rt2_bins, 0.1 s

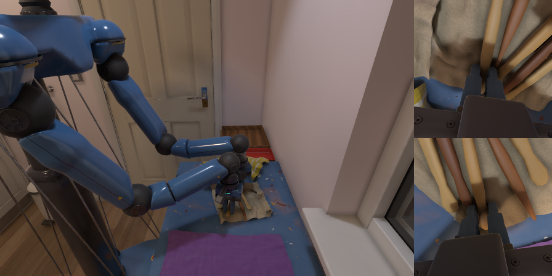R 515 -2 840, 0 -1 -100, 98 -21 0, 17. L 562 132 838, 0 0 -100, -96 -27 0, 11. Base. Camera 494 -612 1504, -7 87 -48, 100 6 -5

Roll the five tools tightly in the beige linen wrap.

0 130 132 128 128 128 128 217 128 129 133 128 128 127 234 128 128 128
